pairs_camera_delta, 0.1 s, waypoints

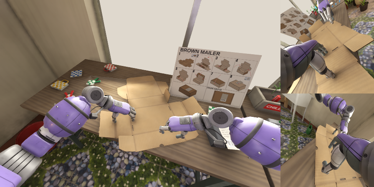R 135 191 511, -21 66 72, -96 -28 -1, 35, tips 15 12 112, 15 82 113, 6 43 74, -10 40 66. L -85 140 585, 0 70 71, -99 11 -11, 78, tips 13 1 125, 21 -94 125, 4 -90 126, -12 -95 122. Base. Head -1 45. Camera 530, 0 -71 -71

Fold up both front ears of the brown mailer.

R: position x=+0 y=+1 z=+0 grip=+1 thumb thumb_x=-1 thumb_y=+0 thumb_z=-1 index index_x=+0 index_y=+0 index_z=+0 middle middle_x=+0 middle_y=+0 middle_z=+0 ring ring_x=+0 ring_y=+0 ring_z=+0 | L: position x=-31 y=-7 z=+8 rotation rx=-0.1 ry=-0.2 rz=+0.2 grip=-1 thumb thumb_x=+2 thumb_y=+0 thumb_z=+0 middle middle_x=+0 middle_y=+0 middle_z=+0 ring ring_x=+0 ring_y=+0 ring_z=+0 | base forward=+0 left=+0 turn_left=+0.0 | head pan=+0.6 tilt=+0.0
